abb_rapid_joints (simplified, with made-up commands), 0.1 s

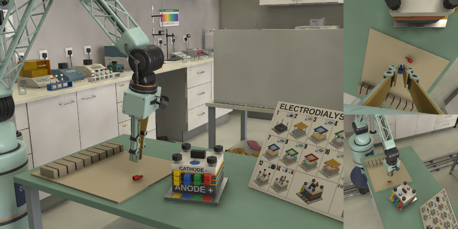R joints 18 33 105 7 55 -9, 671 -175 942, -18 16 -97, -24 -97 -11, 16. Torso joints 36. Base. Camera 1005 -1465 1397, -15 96 -23, 99 15 -3
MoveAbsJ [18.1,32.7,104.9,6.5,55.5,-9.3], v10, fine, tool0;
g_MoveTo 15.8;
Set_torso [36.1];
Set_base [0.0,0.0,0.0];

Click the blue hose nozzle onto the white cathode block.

MoveAbsJ [20.3,31.0,105.4,12.4,53.2,-22.4], v300, fine, tool0;
g_MoveTo 0.0;
Set_base [0.0,0.1,0.0];
